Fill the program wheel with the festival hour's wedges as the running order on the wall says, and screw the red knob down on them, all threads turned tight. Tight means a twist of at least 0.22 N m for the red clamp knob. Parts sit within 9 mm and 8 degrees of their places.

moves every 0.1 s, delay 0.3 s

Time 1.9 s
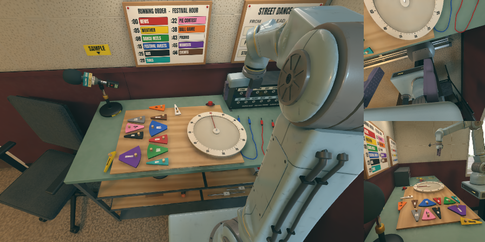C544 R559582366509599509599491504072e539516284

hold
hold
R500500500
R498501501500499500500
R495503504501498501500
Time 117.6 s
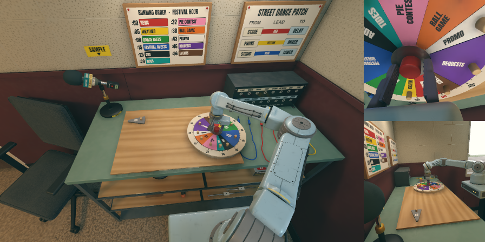C544 R543659396500600500403500522042e604603342

R502500500500500500466
hold
R501500501500503500500
R501500502500515500500e499496500
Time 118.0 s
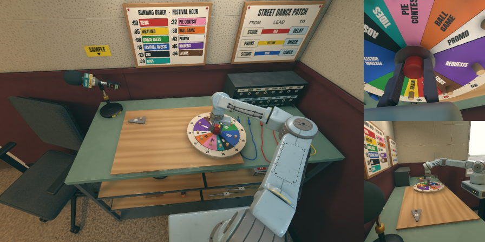C544 R544659395500600500402500522031e605603342

R502500504500529500500
R503500505500543500500e495480500
R505500506500553500500e495477499
R506500505500557500500e494474498
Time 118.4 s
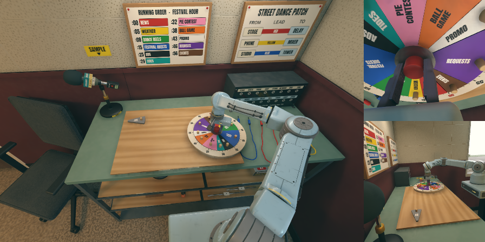C544 R544659396500600500410500543031e605600342

R507500503499558499500e493472497
R508500502499558499500e492473497
R508500500499557500500e492474496
R508500498499558500500e490472496
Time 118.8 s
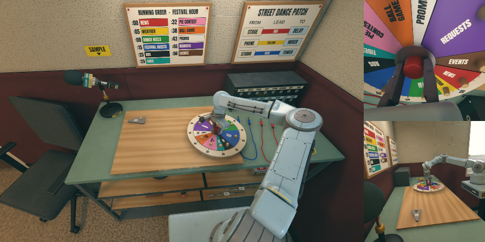C544 R547659398500600500470499595031e602590341

R507500496499557500500e489472496
R506500495499557500500e488473496
R505500494498558500500e486473496
R503500493498557500500e483473496
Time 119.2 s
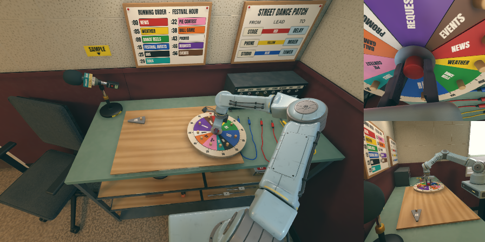C544 R550659398500600501553499585031e598578339

R502500492499557500500e482474496
R500500492499558501500e480475496
R498500492499558501500e477476497
R496500493499557501500e475477498
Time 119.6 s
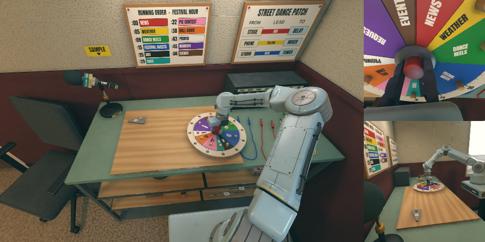C544 R552659395501600501599499515031e591567337

R494500493499556501500e474479499
R492500495500556500500e473482500
R491500496500556500500e474485501
R492499498500546501500e486493501
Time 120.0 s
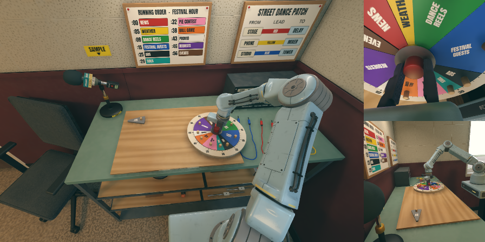C544 R551659392500600500576500435031e580557337

R493499500500532500500e499500500
R495499500500517500500
hold
hold
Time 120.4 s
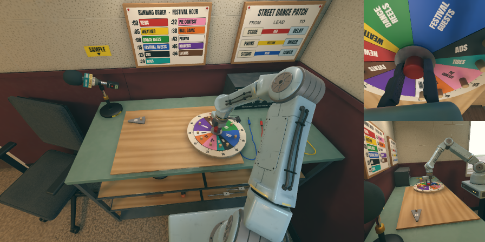C544 R549659391501600500517500401031e574553337

R499499498500499501510
R501500496500496501508
R504500497500476500500
R507500501500454500500
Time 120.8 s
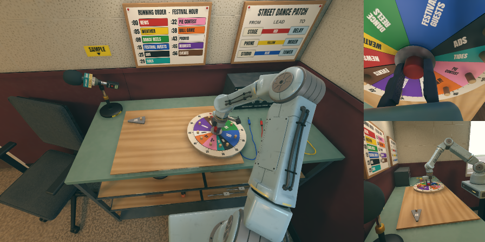C544 R549659390500600500511500401031e575553336

R508500505500443500500e533521499
R508500506500443500500e533524500
R506500508500443500500e528525501
R504501509500443500500e525526502
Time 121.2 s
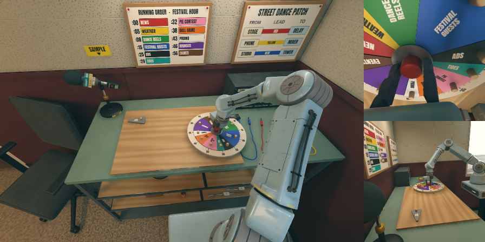C544 R551659390500600500564500423039e584558336

R502501509500442501500e522528503
R500500510500443501500e518528504
R497500509500442500500e515529505
R495500508501442500500e512528506
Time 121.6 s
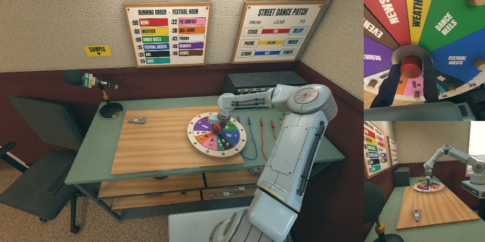C544 R553659394500600500600500499039e595569336

R494501507501442500500e510528506
R493501506500442500500e508530507
R491501504500443500500e506529507
R490500503500443500500e504527506
